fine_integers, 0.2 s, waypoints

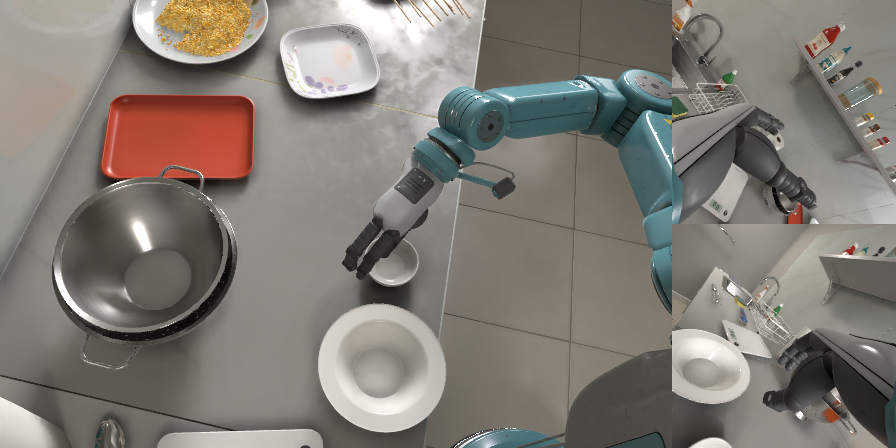R 401 -365 148, 36 28 -89, 70 55 45, 47, tips 15 16 125, 21 78 126, 4 78 126. L 429 64 526, 35 -94 1, -91 -33 25, 96, tips 15 12 123, 21 -106 124, 4 -106 125. Camera 549 -45 886, -13 -45 -88, -99 14 7
40094,-36545,14808,12572,25787,6185,4730,1520,1589,12455,2126,7800,12574,403,7838,12575,42853,6395,52603,15219,-7992,12937,9600,1513,1192,12311,2122,-10561,12426,408,-10614,12531

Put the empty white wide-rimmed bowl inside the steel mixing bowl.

36418,-34034,11968,11897,26065,6640,4722,1535,1619,12491,2193,7879,12580,363,7831,12584,42870,6402,52585,15220,-7987,12941,9600,1513,1192,12311,2122,-10561,12426,408,-10614,12531
